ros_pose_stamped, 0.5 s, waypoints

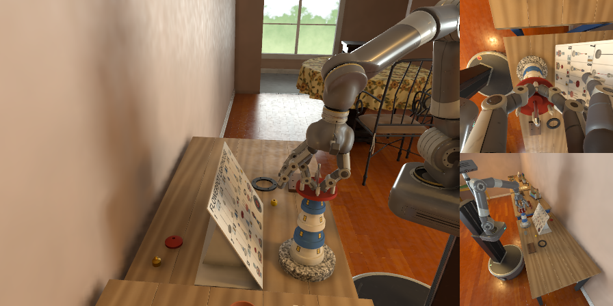R 307 419 305, 6 5 -100, 92 38 8, 3, tips 0 -14 174, 30 96 176, 0 12 177, -30 96 176. Base. Camera 72 1185 759, 50 -75 -43, -83 -56 1
pose: {position: {x: 0.3073, y: 0.4187, z: 0.3055}, orientation: {x: 0.557, y: 0.829, z: 0.039, w: 0.010}}
gripper: {position: 0.0029}
thumb: {thumb_x: 0.0000, thumb_y: -0.0144, thumb_z: 0.1744}
index: {index_x: 0.0303, index_y: 0.0955, index_z: 0.1758}
middle: {middle_x: 0.0000, middle_y: 0.0118, middle_z: 0.1772}
ring: {ring_x: -0.0303, ring_y: 0.0956, ring_z: 0.1760}
base: {forward: 0.0000, left: 0.0000, turn_left: 0.000}

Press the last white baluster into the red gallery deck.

pose: {position: {x: 0.3075, y: 0.4184, z: 0.2987}, orientation: {x: 0.557, y: 0.829, z: 0.039, w: 0.010}}
gripper: {position: 0.0000}
thumb: {thumb_x: 0.0000, thumb_y: 0.0098, thumb_z: 0.1619}
index: {index_x: 0.0303, index_y: 0.0947, index_z: 0.1764}
middle: {middle_x: 0.0000, middle_y: -0.0271, middle_z: 0.1531}
